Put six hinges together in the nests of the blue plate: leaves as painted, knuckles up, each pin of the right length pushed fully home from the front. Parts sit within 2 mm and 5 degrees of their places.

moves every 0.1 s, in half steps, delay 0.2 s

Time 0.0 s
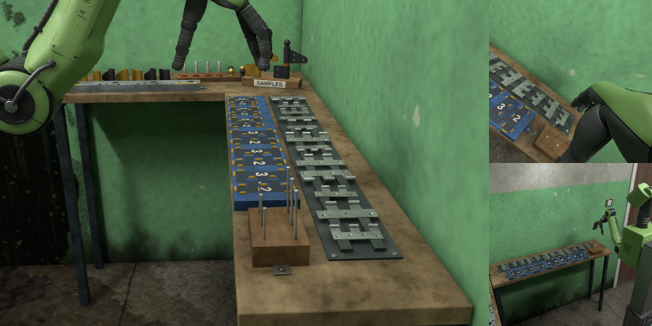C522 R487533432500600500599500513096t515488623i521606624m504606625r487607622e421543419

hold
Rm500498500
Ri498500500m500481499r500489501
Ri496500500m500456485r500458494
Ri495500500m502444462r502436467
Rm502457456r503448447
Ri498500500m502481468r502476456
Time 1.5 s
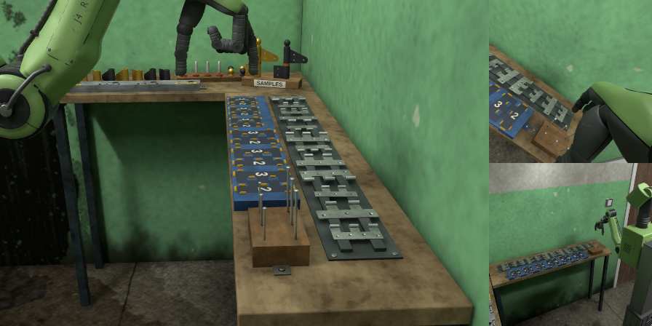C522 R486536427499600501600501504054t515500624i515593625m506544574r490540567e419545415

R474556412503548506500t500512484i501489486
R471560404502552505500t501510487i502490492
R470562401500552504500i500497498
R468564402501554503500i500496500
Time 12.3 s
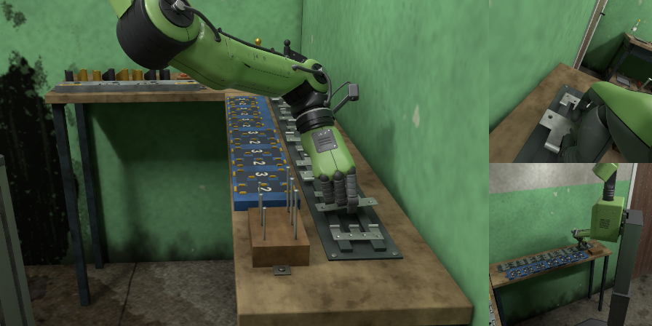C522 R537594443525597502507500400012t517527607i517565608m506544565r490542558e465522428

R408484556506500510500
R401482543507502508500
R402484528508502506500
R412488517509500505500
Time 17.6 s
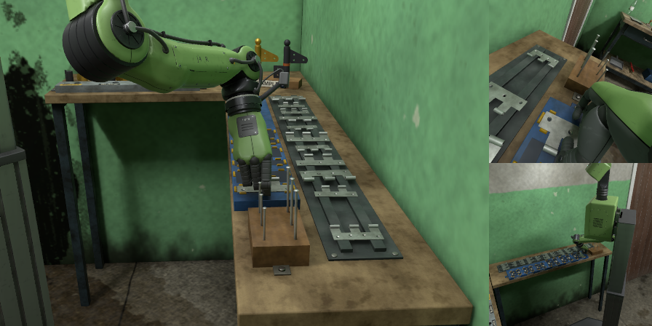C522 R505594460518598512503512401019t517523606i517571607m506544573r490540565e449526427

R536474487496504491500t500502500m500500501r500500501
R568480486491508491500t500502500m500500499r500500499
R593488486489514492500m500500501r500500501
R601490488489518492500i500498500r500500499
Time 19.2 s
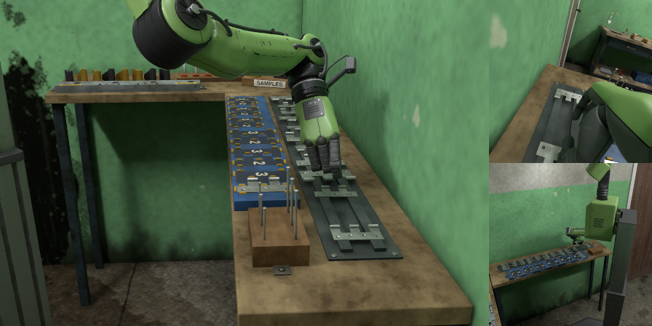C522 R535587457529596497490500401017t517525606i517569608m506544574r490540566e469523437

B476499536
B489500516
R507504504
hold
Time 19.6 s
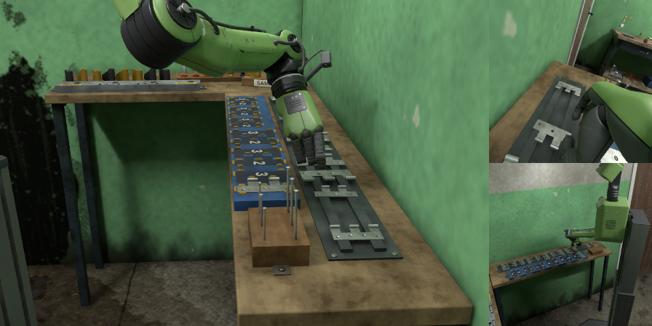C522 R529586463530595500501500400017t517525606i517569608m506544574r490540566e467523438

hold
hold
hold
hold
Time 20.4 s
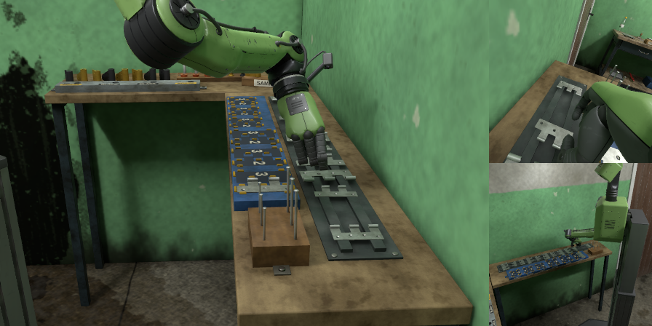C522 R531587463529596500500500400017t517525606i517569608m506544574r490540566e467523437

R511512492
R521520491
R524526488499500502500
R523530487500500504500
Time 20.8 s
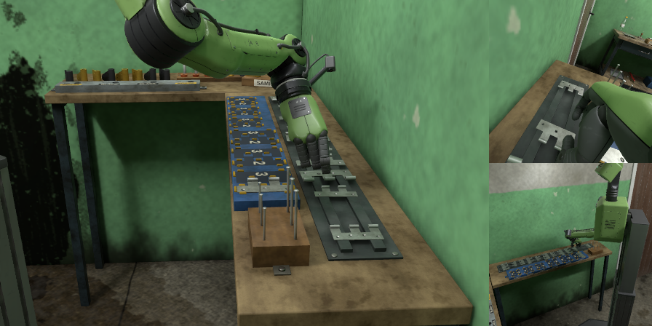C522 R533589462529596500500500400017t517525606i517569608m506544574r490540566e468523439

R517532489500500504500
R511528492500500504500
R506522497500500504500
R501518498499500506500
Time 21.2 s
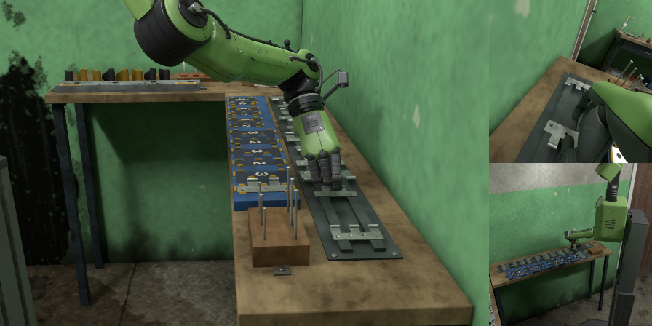C522 R537596459526597500500500400017t517525606i517569608m506544574r490540566e470523443

R500516500500500504500
R500512500500500504500
R500508500
R499504502
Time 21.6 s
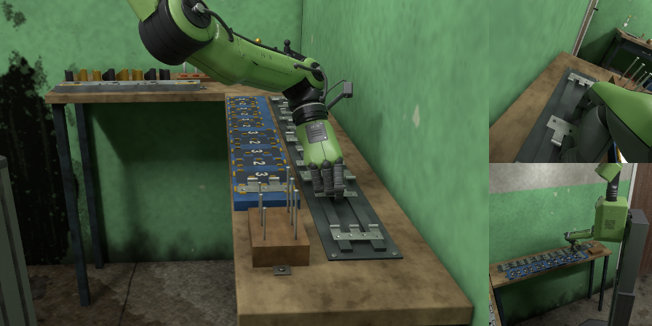C522 R537599459522598500500500400017t517525606i517569608m506544574r490540566e471523446

hold
Rt500504500i500496500
Rt500505500i500495500
hold
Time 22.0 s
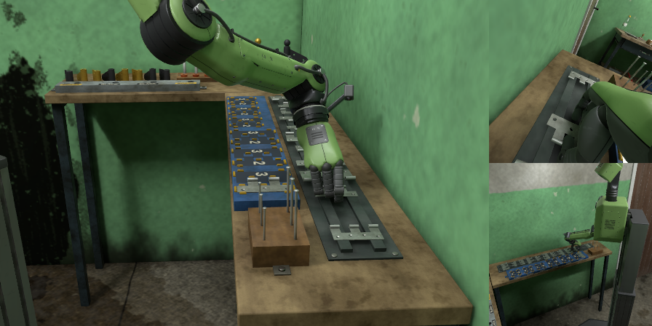C522 R537600459521598500500500400016t517525606i517568608m506544574r490540566e471523447

Ri501495500
Ri500495500
Rt500501500i500495500
Rt500503500i500495500
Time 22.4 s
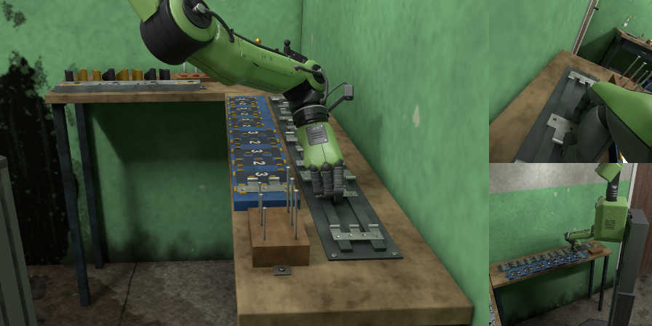C522 R537600459521598500500500400008t517530606i518562608m506544574r490540566e471523447

Rt500500499i500498499r500500499
Rt501503498i501497497m500500497r500500497
hold
Rt501505498i501496498m500500497r500500497
Rt500503499m500500497r500500497
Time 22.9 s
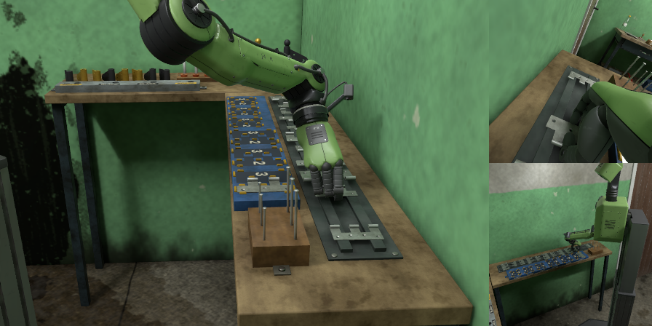C522 R537600459522598500500500400007t518530606i518561608m506544573r490540565e471523447

Rm500500497
Rm500500497r500500497
hold
Rm500500497r500501497
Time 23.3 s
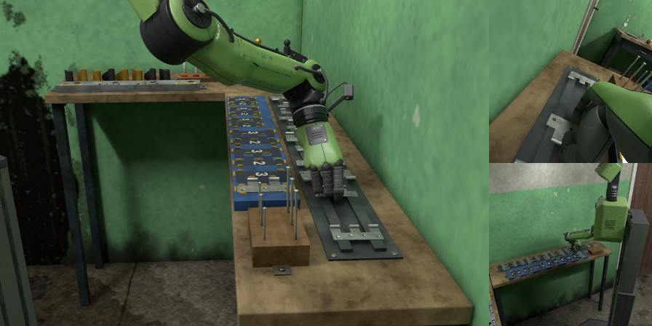C522 R537600459521598500500500400007t518531606i518562608m506544568r490540561e471523447

R500496500
R500490500499500497500
R501482498501500494500m500501498r500501499
R499476502500500491500
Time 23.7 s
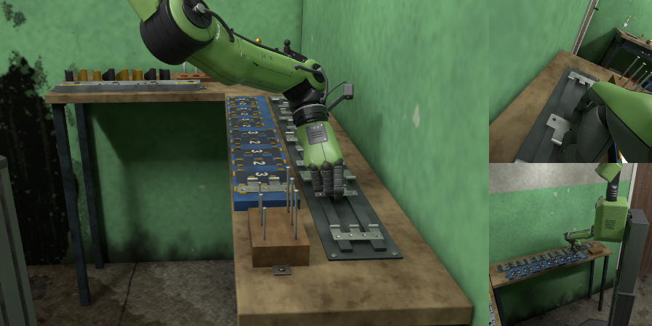C522 R537599459522598500500500400007t518531607i518561608m506544566r490541558e471523446

R490474515502504492500t499502499i500496499m500501500
R481476535505508494500m500500502r500500501
R469482563511516497500r500499502
R456486585514524498500m500499502
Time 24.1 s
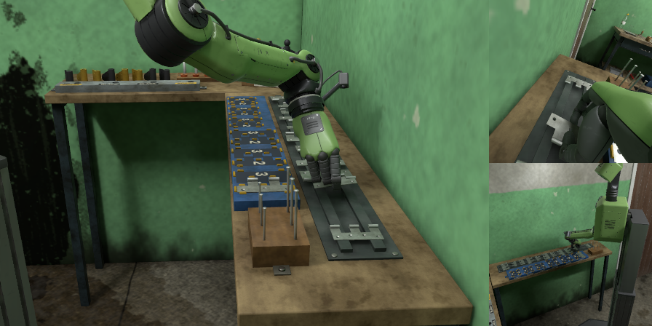C522 R535594463528596501497502400007t517531607i518561608m506545565r490542558e469524443

R450484596513526500500m500499502
R452482597512526502500
R452484597512526502500
R452486597513524505500
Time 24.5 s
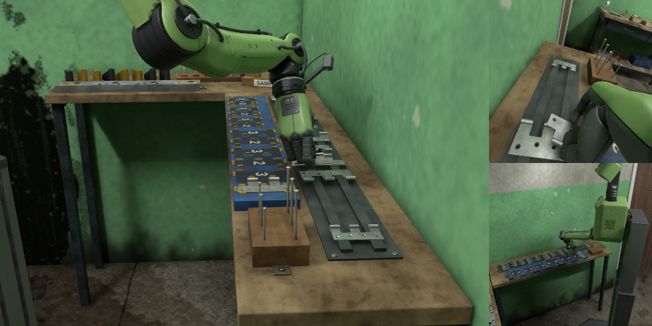C522 R525590483529596506478512403007t517531607i518561608m506544568r490541559e466527455

R454490589511520506500
R459492578509518505500
R468494562507514504500
R479496545504510505500
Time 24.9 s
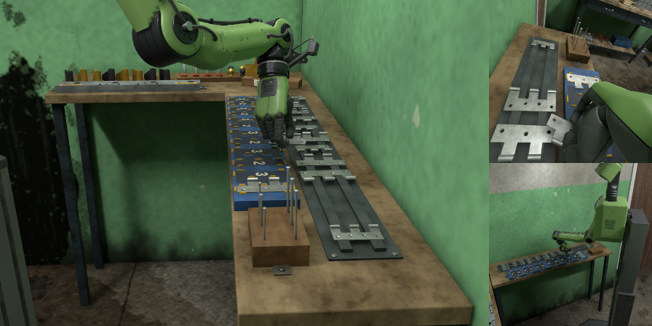C522 R516588502527596509462519409007t517531607i518561608m506543568r490541559e463529468

R488498523
hold
R499500502
hold
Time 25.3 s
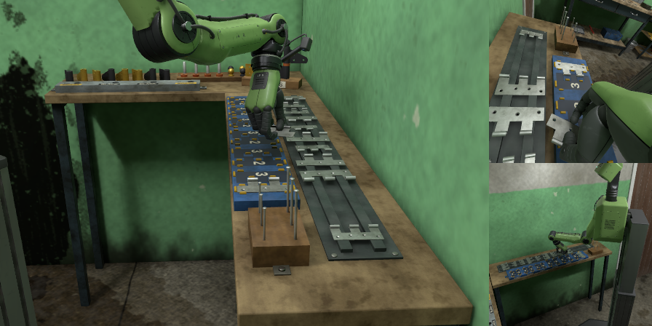C522 R513587508526596509458520411007t517531607i518561608m506543568r490541559e462529473

hold
B505500508
B513500521
B523501536
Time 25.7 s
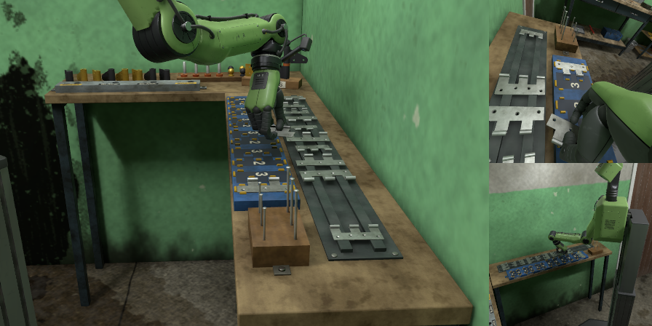C522 R512587509526596510459520411007t517531607i518561608m506543568r490541559e463529475

R503502508 B531501548
B537502558
R500500504 B541502565
B543503569
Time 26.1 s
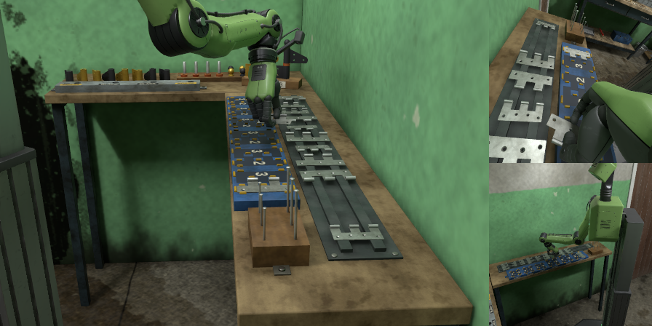C522 R512587539524596514472520406007t517531607i518561608m506543568r490541559e468529497

B543503569
B541503566
B537502559
B531502550
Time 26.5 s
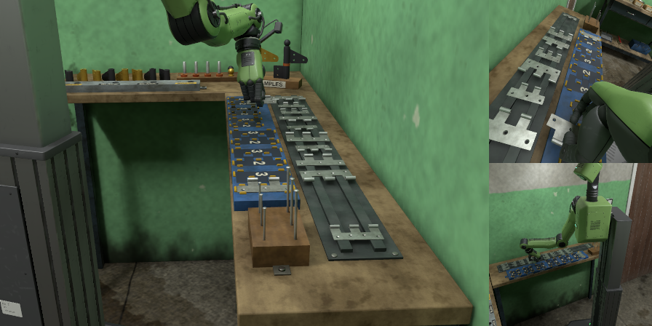C522 R504587582520596518492520402007t517531607i518561608m506543568r490541559e469529532

B524501538
B515501524
hold
R501498494
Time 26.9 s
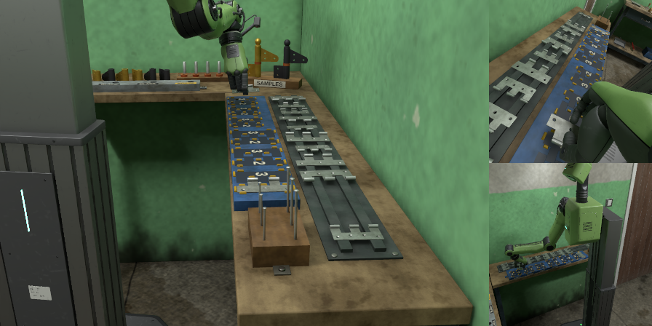C522 R495587606518596520504520402007t517531607i518561608m506543568r490541559e467529551

hold
hold
hold
hold
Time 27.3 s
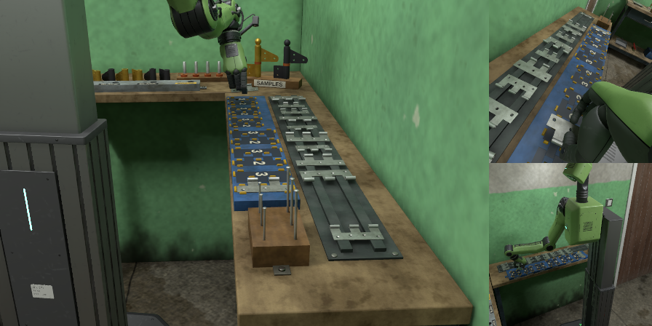C522 R495587604518596521504520402007t517531607i518561608m506543568r490541559e467529551

hold
hold
hold
hold
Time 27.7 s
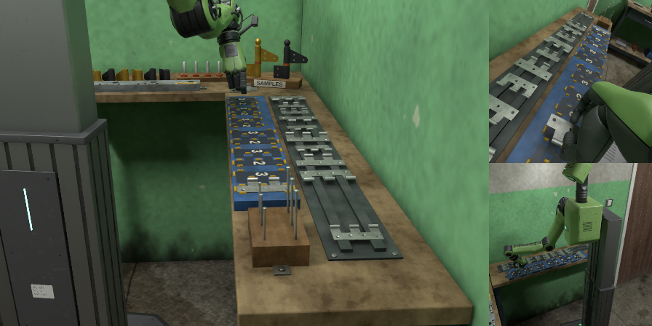C522 R495587605518596521504520402007t517531607i518561608m506543568r490541559e467529551

R498506504497502501500
R499514506494502503500
R498522508490504506500
R496526507490504506500
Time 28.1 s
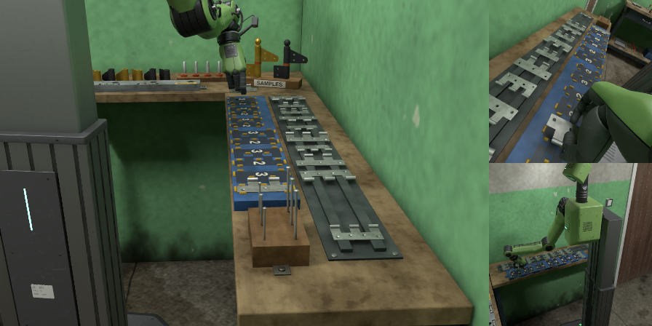C522 R495588606517597518503518402007t517531607i518561608m506543568r490541559e466528553

R497526505493502505500
R497522501495502504500
R497516501
R500514500499500502500
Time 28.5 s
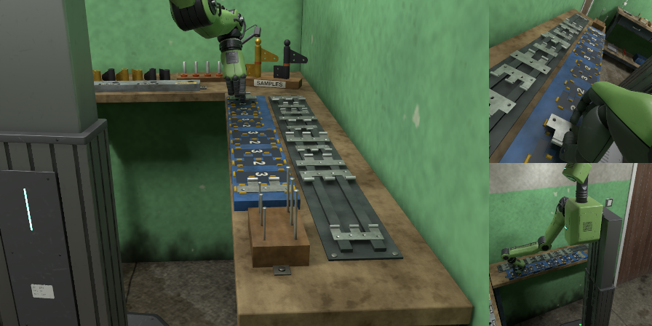C522 R494594607513598512500512401007t517531607i518561608m506543568r490541559e466526560

R500510500
R499506502
hold
hold
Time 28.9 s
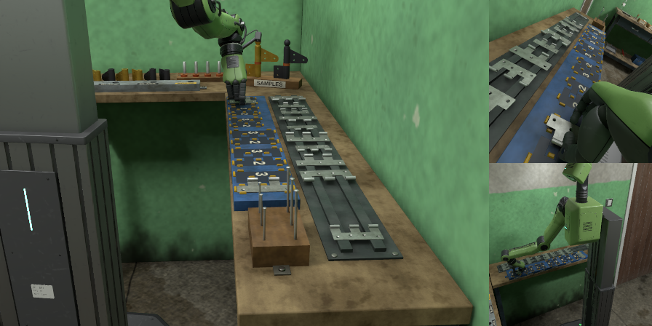C522 R494596606512599512500512401007t517531607i518561608m506543568r490541559e465525561

hold
Rt500501499i500498500
Rt500499500i500499500
Rt500498500i500502500
Rt500497500i500503499
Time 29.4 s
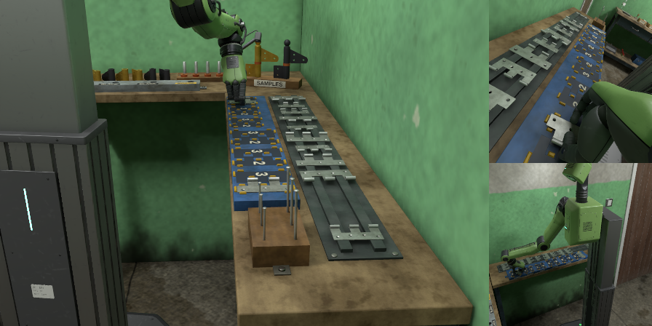C522 R494596607512599512500512401007t517531607i518561609m506543568r490541559e465525561

Rt500496500i500505500
Ri499505500m500500502r500500502
Ri499504500m500500504r500499504
R500502500m500500505r500499505
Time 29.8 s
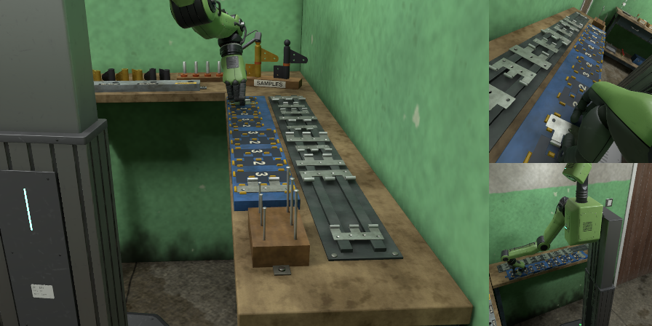C522 R494596607512599512500512401013t517527607i518566609m506543568r490541560e465525561

R500500500t500500499i500500499r500499504
R500494500m500500502r500500503
R500488500m500500501
R498482499m500500501
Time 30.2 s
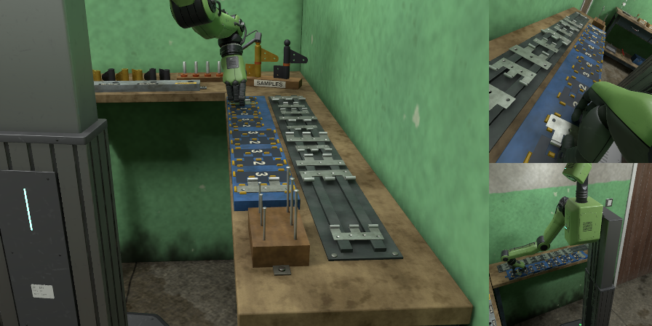C522 R494596607513598512500512401014t517526606i517567608m506543573r490540565e465525561

R505478494502500496500t499492501i499509500
R520476483506498492500t498490501i499511500
R541480465504496488500t498491501
R565486444498492487500t500496500
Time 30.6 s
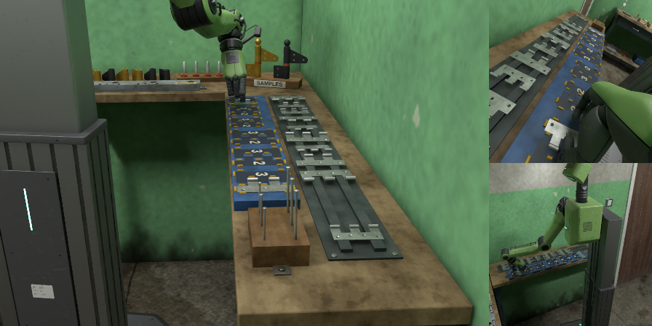C522 R496592605516598514502514401024t516520607i516574608m506543574r490540566e467527557

R576488436492490489500
R574486441489490490500
R561484453490492493500
R545484465489494494500
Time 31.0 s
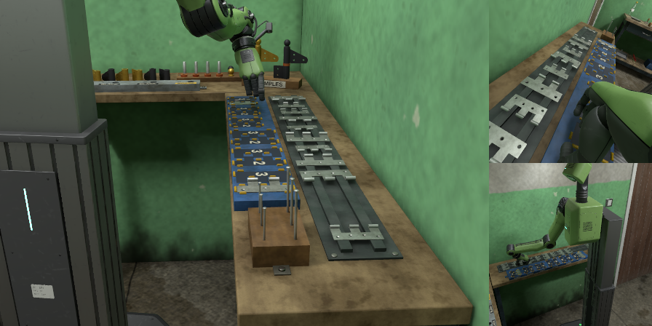C522 R511588593523597511509509401030t516516607i516578608m506543574r490540566e475527545

R529488479492496498500
R514494491
hold
hold
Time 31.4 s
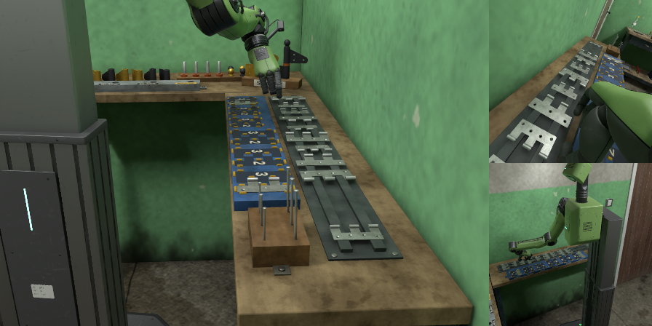C522 R518586588525597507513504401030t516516607i516578608m506543574r490540566e479526543

hold
B504500498
B516500493
B530500484
B537499475
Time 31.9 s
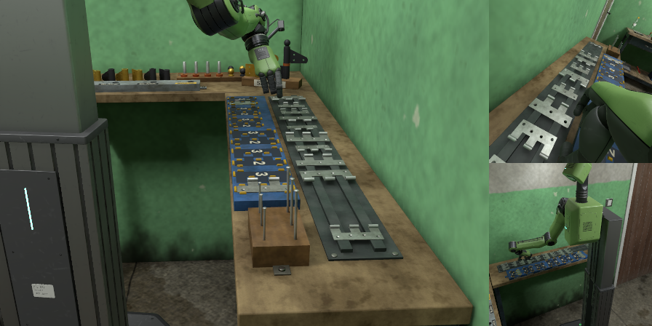C522 R518586590525597507513504401030t516516607i516578608m506543574r490540566e479526546

R503504508 B532499475
B517499483
R498496490
hold
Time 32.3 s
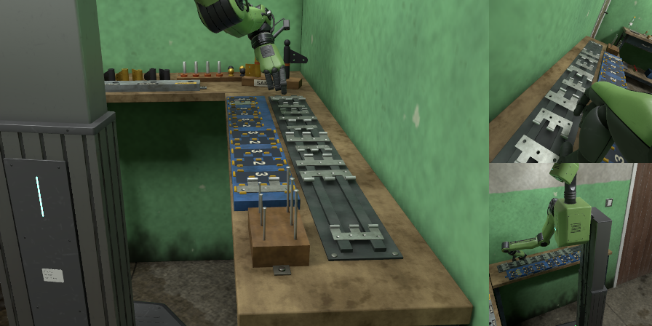C522 R523587600525597505508503400030t516516607i516578608m506543574r490540566e482526554

hold
hold
hold
hold
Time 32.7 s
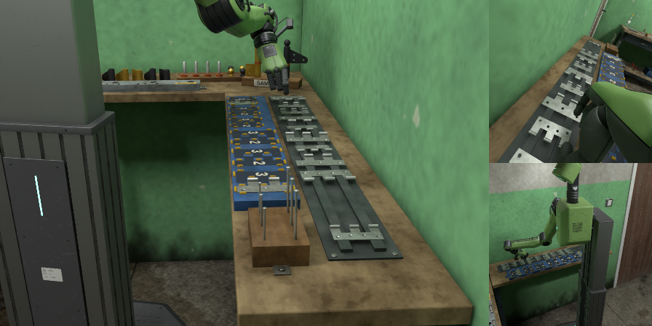C522 R523586596525597505507504400030t516516607i516578608m506543574r490540566e482526553

hold
hold
hold
R506506501 B500500500
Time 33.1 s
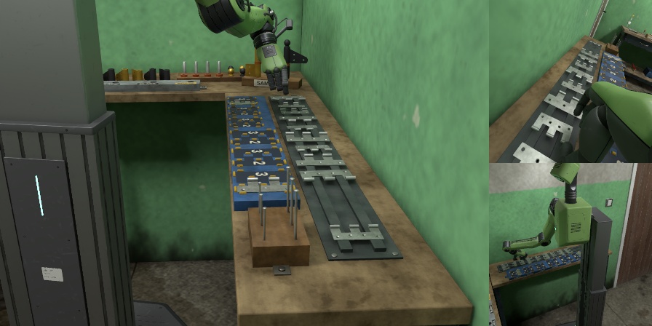C522 R523586596525597505508504400030t516516607i516578608m506543574r490540566e482526554

R515514497497500501500
R523520491496500503500
R526526489496500503500
R523530490496502503500
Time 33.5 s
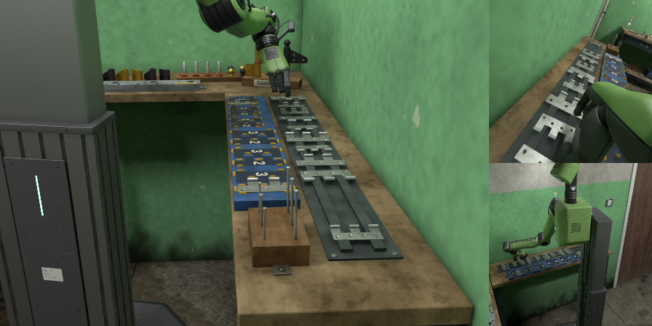C522 R526589596524597504508502400030t516516607i516578608m506543574r490540566e483525555

R520532492497502505500
R513528496
R506522497498500504500
R501518498500500504500
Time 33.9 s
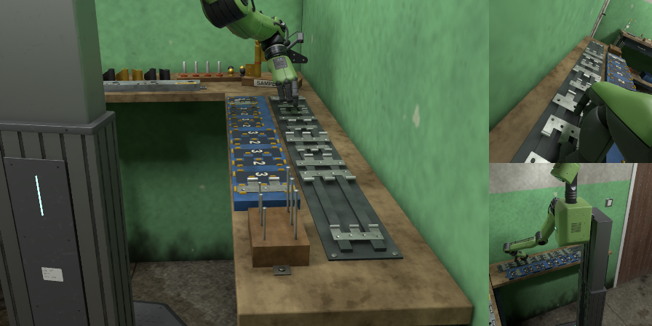C522 R530595594521598501507500400030t516516607i516578608m506543574r490540566e484523559

R498516499
R498514499501500503500
R500510500
hold
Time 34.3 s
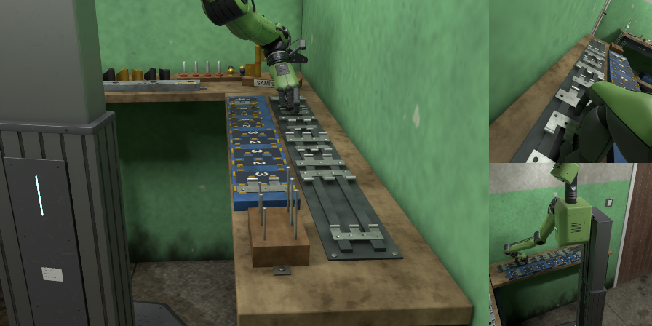C522 R530599593519598501507500400030t516516607i516578608m506543574r490540566e484523562

hold
Rt500504500i500496500
Rt500505499i500495500
Ri500495500
Rt500504500i500495500
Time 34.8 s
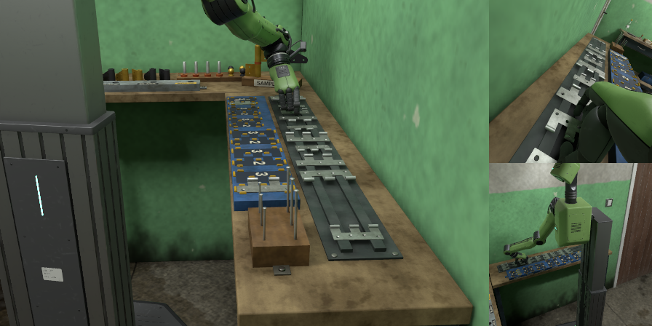C522 R530600593519598501507500400027t516518607i516576608m506543574r490540566e484523562

Ri500495500
Ri500498500
Rt500499499i500498499
Rt500501499i500497499m500500497r500500497
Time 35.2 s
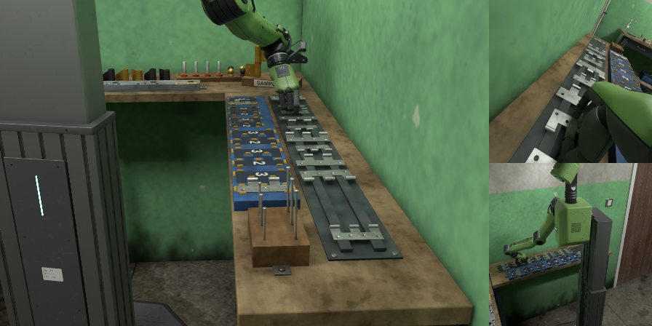C522 R530600593519598501507500400021t516521607i517572608m506543574r490540566e484523562

hold
Rt501504499i501496499m500500497r500500497
Ri501495499m500500497r500500497
Rm500500497
Rt500503499m500500497r500500497
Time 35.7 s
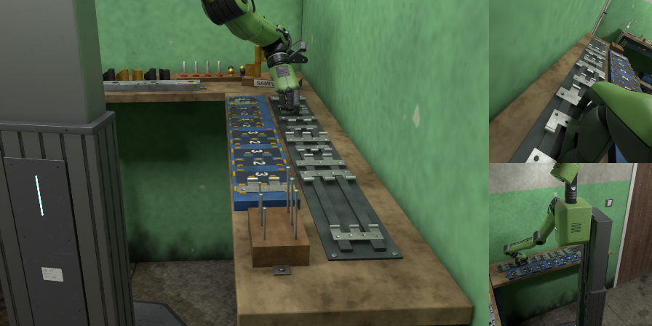C522 R530600593519598501507500400021t517522606i517571608m506543571r490540563e484523562

Rm500500497r500501497
R500496500
R500490500501500498500m500500497r500501498
R500484500500500496500
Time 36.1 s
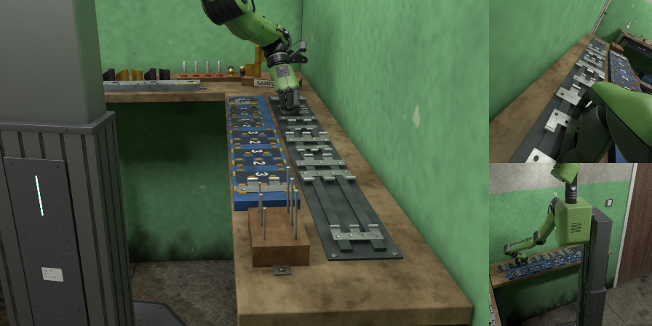C522 R530600593519598501507500400021t517522606i517571608m506544567r490541559e484523562

R502476501500498496500
R510470503505488494500
R519468503511472492500i500496498m500501500r500501500
R530470500516450490500t499501500i500497499m500501501r500500501
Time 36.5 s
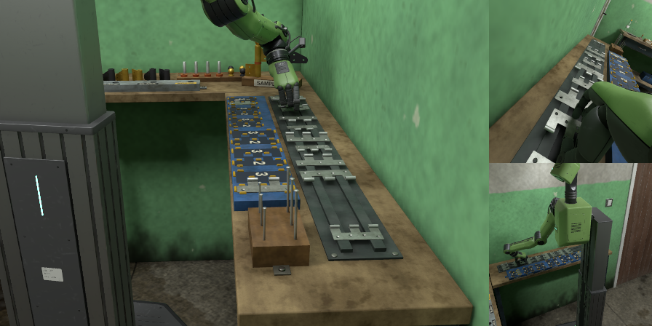C522 R531595594521598502509500400021t517522606i517571608m506544565r490542558e485524557

R535474493519432490500m500500502
R528478485515422490500m500500502r500499502
R518480478510420489500m500500502
R508484472506420489500
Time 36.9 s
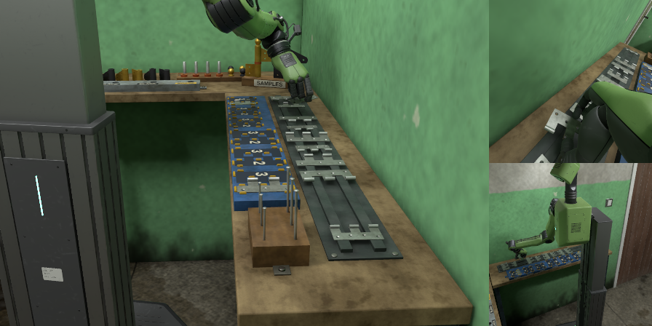C522 R537589594523595523548510413021t517522607i517571608m506544566r490542558e490523535

R501486469503420490500
R491492466499420493500
R483496464497418496500t500502499i501496499
R479500462496420500500t500503499
